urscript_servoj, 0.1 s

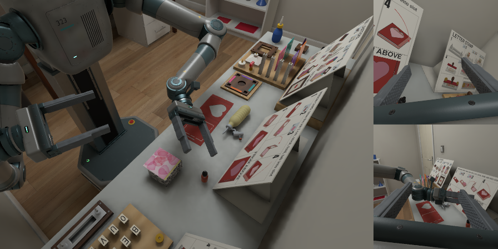R joints 17 34 21 131 -74 75 -12, 488 -228 353, 39 92 -6, 90 -40 -21, 103. L joints 69 26 -93 109 -18 -49 -47, 714 -82 193, 81 -58 -11, -37 -65 67, 111. Torso joints 676. Base. Camera 912 -397 778, -39 49 -78, 80 60 -2
servoj([0.2940, 0.6013, 0.3707, 2.2794, -1.2852, 1.3034, -0.2038]) # right
rq_move(50) # right
servoj([1.1957, 0.4540, -1.6146, 1.9085, -0.3099, -0.8542, -0.8219]) # left
rq_move(34) # left
set_torso([0.676])
set_base([0.000, 0.000, 0.0000])

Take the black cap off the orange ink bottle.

servoj([0.3257, 0.5295, 0.2540, 2.0898, -1.2801, 1.3650, -0.4659]) # right
rq_move(70) # right
servoj([1.3169, 0.4193, -1.6598, 1.9156, 0.0316, -0.9532, -0.8898]) # left
rq_move(46) # left
set_base([0.000, 0.000, -0.0002])
